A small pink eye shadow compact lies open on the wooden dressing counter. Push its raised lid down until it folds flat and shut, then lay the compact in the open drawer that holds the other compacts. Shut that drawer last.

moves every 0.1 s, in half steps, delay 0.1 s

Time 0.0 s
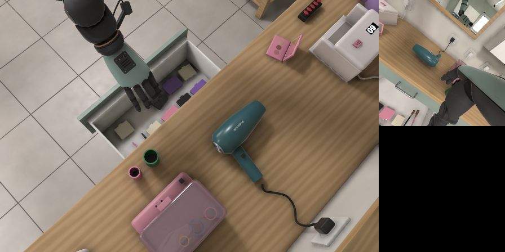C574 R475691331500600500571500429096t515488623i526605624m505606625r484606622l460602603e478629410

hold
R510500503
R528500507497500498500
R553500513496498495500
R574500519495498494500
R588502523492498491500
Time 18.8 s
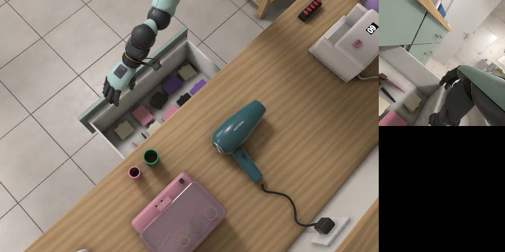C574 R448771356488598485438481424068t515505624i524588626m505588625r486588622l464587610e509703454

R442494539495498504500
R441494537494498505500
R441496537494498505500
R436500539494496505500
R435508541494496505500
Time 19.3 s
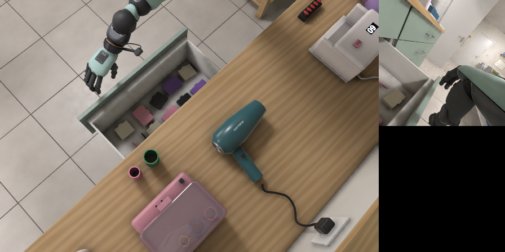C574 R431770366484597479442474423068t515505624i524588626m505588625r486588622l464586610e517704443

R438522540494498505500
R463554522494500505500
R490586500494502505500
R510598487494502505500
R515592484495502504500
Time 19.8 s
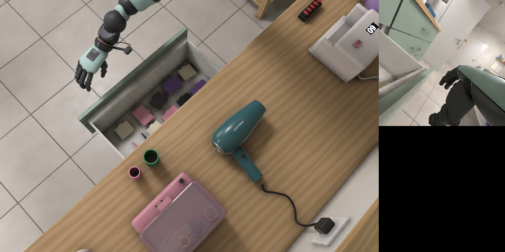C574 R423787370480594473443466425068t515506624i524588626m505588625r486588622l464586610e508706436

R515572487498504503500
R512548491
R508524496
R501506498500500500500
R500500500
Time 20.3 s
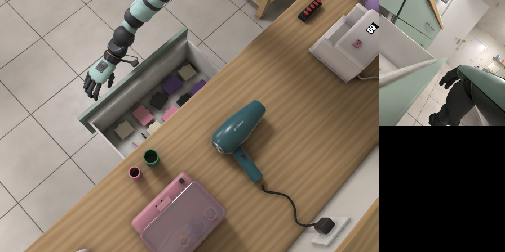C574 R425798367478593472443464427068t515506624i524588626m505588625r486588622l464586610e502706435

hold
R501500498
R509500489500496500500
R519500479500492500500
R527500468500490500500
R534498460500486500500
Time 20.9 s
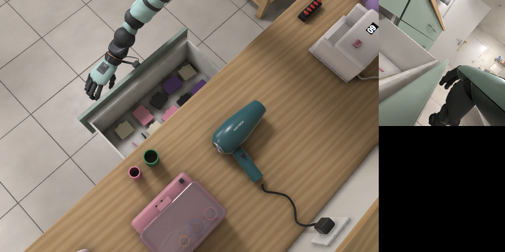C574 R428798364479593471445464424068t515506624i524588626m505588625r486588622l464586610e502706435

R544498450500480500500
R555500439500476500500i500501499
R562500434500474500500
R563500432500474500500
R561500431500474500500
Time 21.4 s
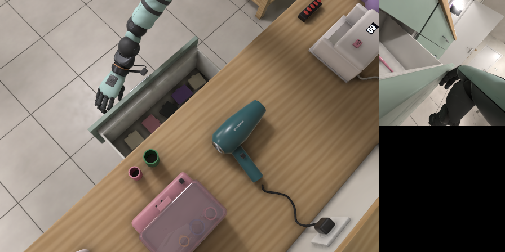C574 R439798351484593468459464416067t515506624i524587625m505588625r486588622l464586610e499707435

R561498431498476499500i500502500
R562498434498476499500
R562500434500478500500
R558500436500480500500i500502500
R555500439500480500500
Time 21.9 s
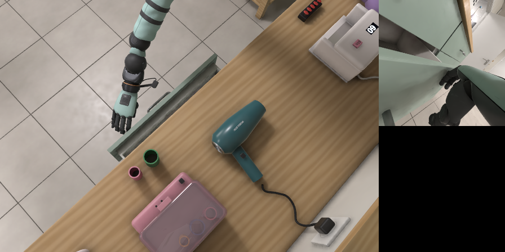C574 R458798331492593465480464409067t515506624i524588625m505588625r486588622l464586610e493706427

R551498444500482500500
R549498447500484500500
R545500452500486500500
R539500457500488500500
R533500465500490500500
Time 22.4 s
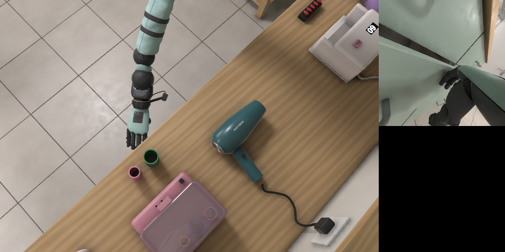C574 R471798317497593464493464407067t515506624i524588625m505588625r486588622l464586610e490705417

R526500470500492500500i500502500
R521498476500494500500
R518498481500496500500i500503500
R511500489
R508500493500498500500
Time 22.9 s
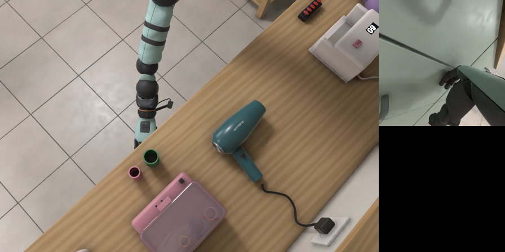C574 R476798310499593464498464407066t515506624i524585626m505588625r486588622l464586610e489704411

Ri501506500
Ri501507499
R507500498t500499500i501509499m500501500r500501500l499502499
R501498506t500496500i501513499m500504500r500504500l499505498
R494496518t500492500i502518498m500508500r499508500l498507498
R480490535t500490500i502519498m500510500r499510500
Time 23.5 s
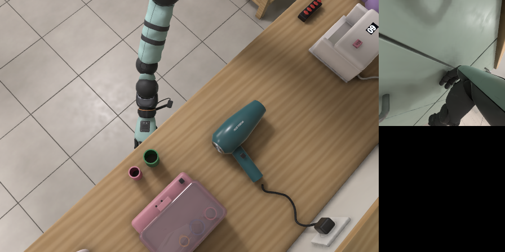C574 R476798312499593464498464407072t515503624i524590626m505591626r485591622l464587610e489704412

R467488553t500491500i502518497m500509500r499509500l498510496
R462490562i500503500
R464490556i499494502
R472492542
R481494528
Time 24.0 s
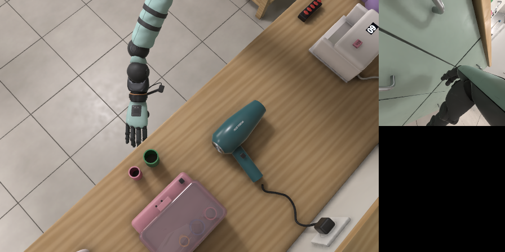C574 R467795325499593464499464407095t515492624i526604625m505601626r484601622l461598605e492706425

R492498514i500498501
hold
R500500500i500499500
hold
hold
hold
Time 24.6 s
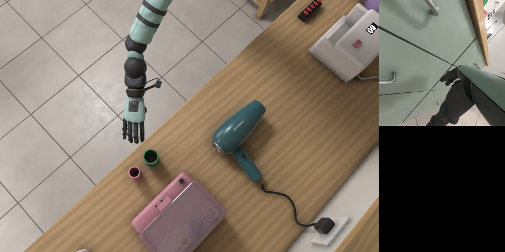C574 R466794328499593464499464407093t515492624i525600625m505601626r484601622l461598605e493706427

hold
hold
hold
hold
hold
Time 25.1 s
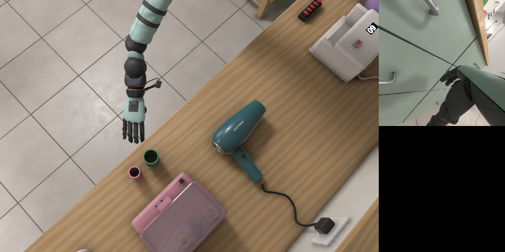C574 R466794328499593464499464407094t515492624i525601625m505601626r484601622l461598605e493706427

hold
hold
hold
hold
hold
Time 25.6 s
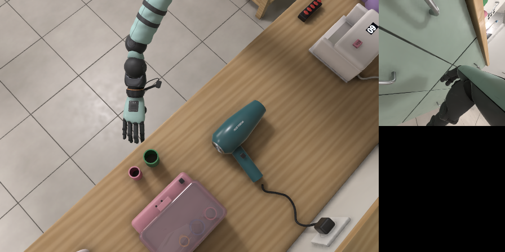C574 R466794328499593464499464407094t515492624i525601625m505601626r484601622l461598605e493706427

done
